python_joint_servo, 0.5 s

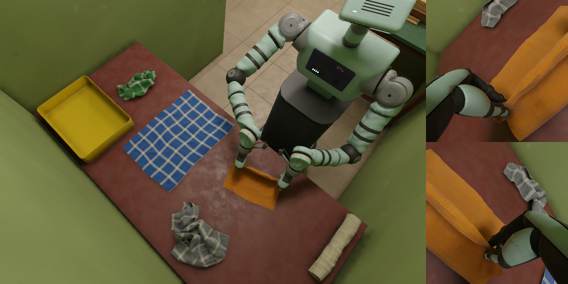R joints 60 26 -55 80 62 -84 69, 559 -39 67, -13 -3 -99, 95 27 -13, 0, tips 13 31 104, 18 43 106, 3 39 104. L joints 32 15 -22 102 45 -121 88, 503 147 68, -12 -4 -99, -95 -27 13, 0, tips 12 -33 106, 19 -42 106, 4 -41 106. Torso joints 265. Base. Camera 927 111 1178, -30 -27 -91, -68 73 1
right.servo_j([1.052, 0.454, -0.968, 1.399, 1.084, -1.459, 1.205])
right.gripper.move(0.000)
right.move_thumb(0.013, 0.031, 0.104)
right.move_index(0.018, 0.043, 0.106)
right.move_middle(0.003, 0.039, 0.104)
left.servo_j([0.552, 0.270, -0.389, 1.783, 0.778, -2.105, 1.530])
left.gripper.move(0.000)
left.move_thumb(0.012, -0.033, 0.106)
left.move_index(0.019, -0.042, 0.106)
left.move_middle(0.004, -0.041, 0.106)
torso.move(0.265)
base.move(0.000, 0.000, 0.000)

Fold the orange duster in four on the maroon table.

right.servo_j([1.150, 0.307, -0.961, 0.999, 1.112, -1.288, 0.940])
right.move_thumb(0.018, 0.067, 0.083)
right.move_index(0.015, 0.018, 0.091)
right.move_middle(0.005, 0.029, 0.098)
left.servo_j([0.649, 0.299, -0.381, 1.552, 0.767, -1.931, 1.439])
left.move_thumb(0.018, -0.076, 0.081)
left.move_index(0.014, -0.015, 0.090)
left.move_middle(0.005, -0.028, 0.098)
